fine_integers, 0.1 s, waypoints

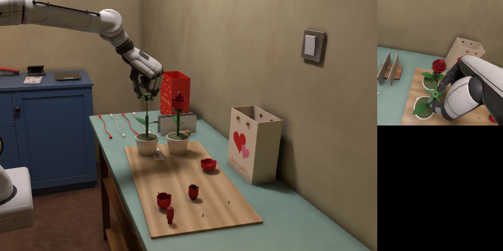R 618 121 252, 3 25 -97, 89 -45 -9, 11, tips 23 42 177, 23 85 178, 9 63 94, -14 59 84, -31 58 76. Camera 193 -1156 611, 40 85 -33, 91 -42 4
61836,12132,25195,-25078,-15280,-2282,1053,2257,4200,17670,2250,8501,17820,942,6266,9434,-1443,5942,8372,-3061,5771,7575

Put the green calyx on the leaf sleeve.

61790,12094,24727,-25298,-15308,-2579,0,2332,4797,17551,2237,7981,17635,929,6257,9411,-1475,5981,8341,-2993,5762,7567
